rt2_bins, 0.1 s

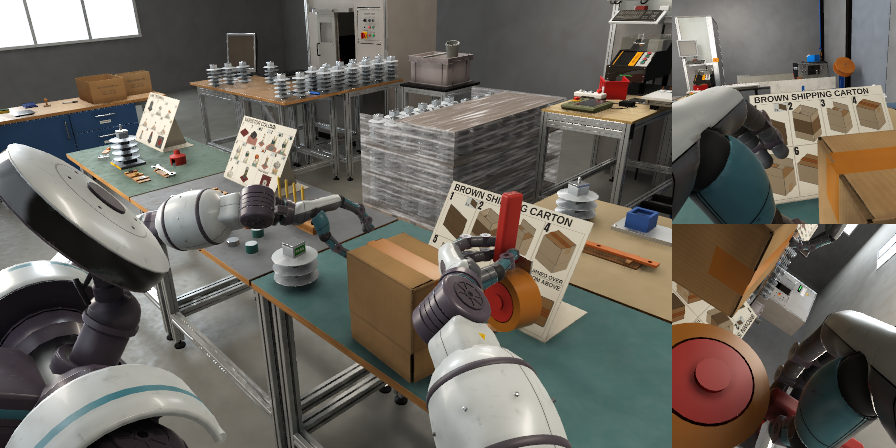R 768 -228 353, 99 -15 1, 15 99 0, 16, tips 20 41 152, 34 77 154, 10 78 153. L 795 197 229, 41 -53 -75, -90 -8 -43, 70, tips 21 -13 153, 29 -103 155, 6 -103 154. Base. Camera 26 -706 796, 57 72 -41, 77 -64 -5

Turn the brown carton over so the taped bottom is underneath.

0 128 128 128 128 128 128 252 128 128 128 128 128 128 128 128 128 128 128 128 128 128 128 106 128 128 128 128 128 128 128 128 128 128 128 128
